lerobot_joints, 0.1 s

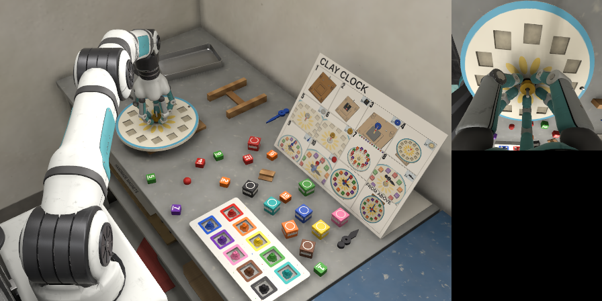R joints -53 72 47 0 61 102, 493 580 845, 0 0 -100, 65 -76 0, 33, tips 0 -24 147, 24 -7 147, 14 20 147, -14 20 147, -23 -8 146. Torso joints 718. Base. Camera 2 -549 1838, 40 61 -69, 82 -57 -3
{"j1.pos": -53.3, "j2.pos": 71.9, "j3.pos": 46.7, "j4.pos": 0.0, "j5.pos": 61.5, "j6.pos": 102.5, "grip.pos": 21, "thumb_x.pos": 0.0, "thumb_y.pos": -24.3, "thumb_z.pos": 146.6, "index_x.pos": 23.7, "index_y.pos": -7.2, "index_z.pos": 146.7, "middle_x.pos": 14.4, "middle_y.pos": 20.4, "middle_z.pos": 146.7, "ring_x.pos": -14.3, "ring_y.pos": 20.1, "ring_z.pos": 146.8, "little_x.pos": -23.2, "little_y.pos": -7.7, "little_z.pos": 146.5, "t1.pos": 717.9, "forward.pos": 0.0, "left.pos": 0.0, "turn_left.pos": 0.0}

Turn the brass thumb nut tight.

{"j1.pos": -53.3, "j2.pos": 72.0, "j3.pos": 46.5, "j4.pos": -0.1, "j5.pos": 61.6, "j6.pos": 76.1, "grip.pos": 21, "thumb_x.pos": 0.0, "thumb_y.pos": -24.3, "thumb_z.pos": 146.7, "index_x.pos": 23.3, "index_y.pos": -7.0, "index_z.pos": 145.9, "middle_x.pos": 14.7, "middle_y.pos": 20.6, "middle_z.pos": 146.9, "ring_x.pos": -14.3, "ring_y.pos": 20.3, "ring_z.pos": 146.8, "little_x.pos": -23.1, "little_y.pos": -7.1, "little_z.pos": 146.5, "t1.pos": 717.9, "forward.pos": 0.0, "left.pos": 0.0, "turn_left.pos": 0.0}
